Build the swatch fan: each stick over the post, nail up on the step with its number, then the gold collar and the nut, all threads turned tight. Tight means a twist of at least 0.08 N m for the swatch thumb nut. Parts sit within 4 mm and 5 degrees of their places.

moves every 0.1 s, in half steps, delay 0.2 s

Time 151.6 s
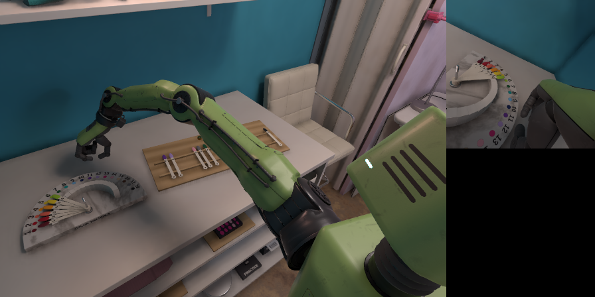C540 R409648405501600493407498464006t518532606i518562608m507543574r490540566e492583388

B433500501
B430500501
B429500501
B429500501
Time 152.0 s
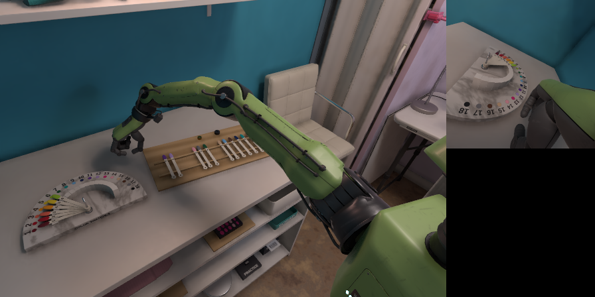C540 R432648412501600493407498464006t518532606i518562608m507543574r490540566e511583394

B431500501
B433500500
B437500500
B443500501
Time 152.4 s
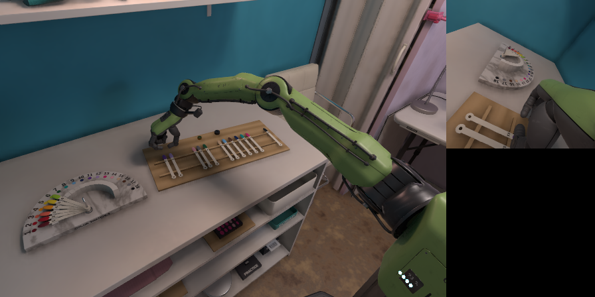C540 R463648423501600493407498464006t518532606i518562608m507543574r490540566e546583405

B449500501
B456500501
B464500500
B473500500
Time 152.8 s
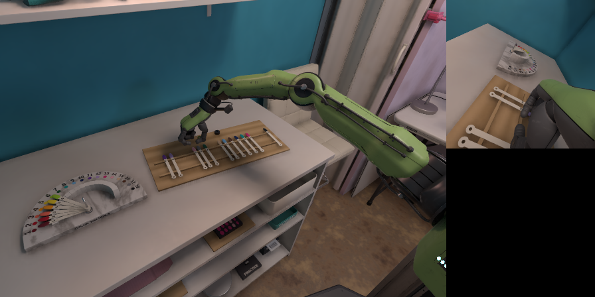C540 R485648429501600493407498464006t518532606i518562608m507543574r490540566e568583412

B482500500
B492500500
hold
hold
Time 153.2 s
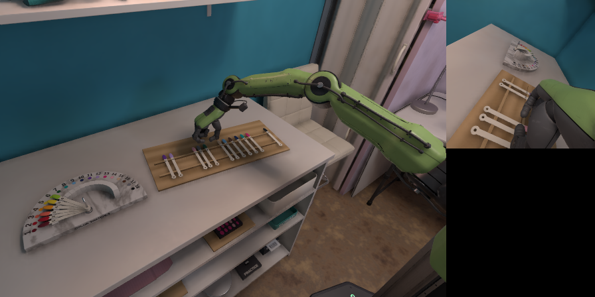C540 R493647432501600493407498463006t518532606i518562608m507543574r490540566e575583415

R509504505496502497500 B500500500
R520510510493504495500
R517534507497506499500
R505556502504504503500
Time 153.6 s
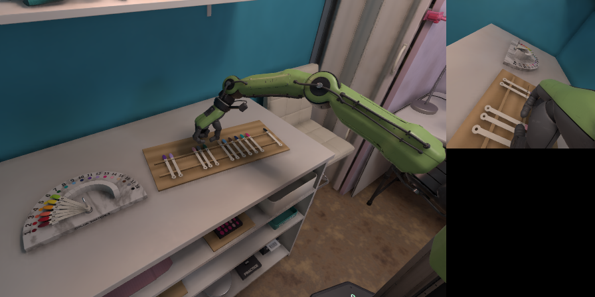C540 R493648432502600491407499464006t518532606i518562608m507543574r490540566e575583415

R501558497509500505500
R502546499512498506500
R502534499509498505500
R500524500506500504500
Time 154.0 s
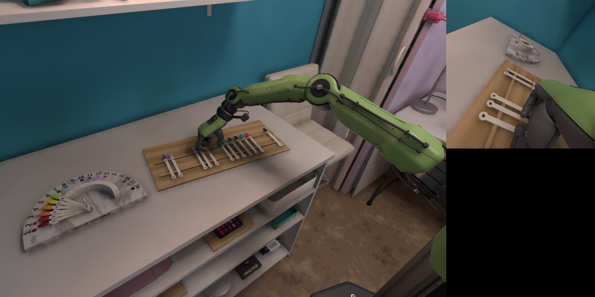C540 R495660433500600495406498466006t518532606i518562608m507543574r490540566e578586418

R499516498504502503500
R500512500
R500506500500502500500
hold
